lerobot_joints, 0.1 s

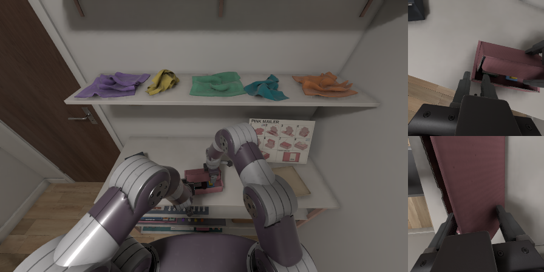R joints -19 45 17 92 -4 19 -76, 482 -51 108, 11 2 -99, 98 15 12, 77. L joints -32 -11 78 101 -129 31 165, 390 92 160, 63 9 -77, 14 -99 0, 24. Torso joints 781. Base. Camera 23 -2 861, 72 -1 -70, -1 -100 0
{"right_j1.pos": -18.8, "right_j2.pos": 45.1, "right_j3.pos": 17.4, "right_j4.pos": 91.8, "right_j5.pos": -3.7, "right_j6.pos": 19.3, "right_j7.pos": -76.2, "right_grip.pos": 82, "left_j1.pos": -31.7, "left_j2.pos": -10.6, "left_j3.pos": 77.9, "left_j4.pos": 100.7, "left_j5.pos": -128.5, "left_j6.pos": 31.4, "left_j7.pos": 165.5, "left_grip.pos": 25, "t1.pos": 780.7, "forward.pos": 0.0, "left.pos": 0.0, "turn_left.pos": 0.0}

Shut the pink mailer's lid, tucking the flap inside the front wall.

{"right_j1.pos": -18.9, "right_j2.pos": 45.9, "right_j3.pos": 18.0, "right_j4.pos": 91.8, "right_j5.pos": -3.9, "right_j6.pos": 19.0, "right_j7.pos": -76.0, "right_grip.pos": 81, "left_j1.pos": -25.5, "left_j2.pos": -16.9, "left_j3.pos": 76.3, "left_j4.pos": 106.9, "left_j5.pos": -132.1, "left_j6.pos": 26.2, "left_j7.pos": 163.1, "left_grip.pos": 25, "t1.pos": 780.3, "forward.pos": 0.0, "left.pos": 0.0, "turn_left.pos": 0.0}
